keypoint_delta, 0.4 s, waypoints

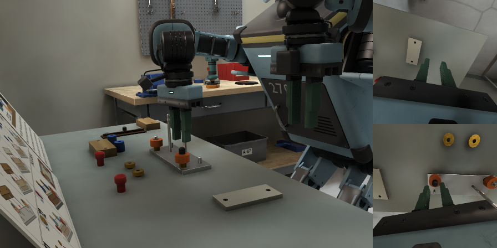R -21 200 792, 0 100 0, -66 0 75, 25. L 189 122 562, 0 100 0, 45 0 -89, 27. Base. Camera 290, -1 21 98, 100 5 0

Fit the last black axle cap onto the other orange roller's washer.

R487419527503501496496501504 L500500500
